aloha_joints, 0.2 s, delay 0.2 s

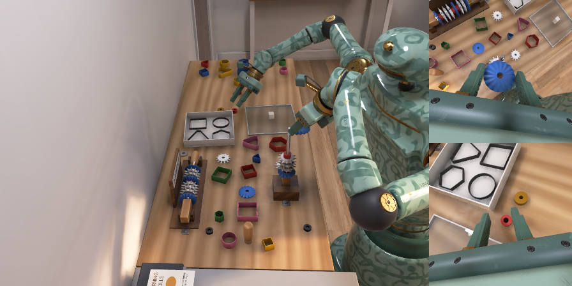R joints 63 107 -73 99 -47 33 -67, 475 -565 54, 67 23 -70, 33 -94 1, 37. L joints 112 21 -57 119 128 -110 -107, 429 -21 287, 25 -50 -83, -89 -46 1, 54. Torso joints 177. Base. Camera 818 816 937, -13 -78 -61, -97 22 -6
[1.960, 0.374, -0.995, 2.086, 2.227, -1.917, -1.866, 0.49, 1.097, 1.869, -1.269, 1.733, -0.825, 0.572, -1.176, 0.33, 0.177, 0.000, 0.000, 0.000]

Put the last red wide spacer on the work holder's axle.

[1.960, 0.374, -0.995, 2.085, 2.227, -1.917, -1.866, 0.40, 1.097, 1.868, -1.274, 1.725, -0.821, 0.567, -1.172, 0.33, 0.177, 0.000, 0.000, 0.000]
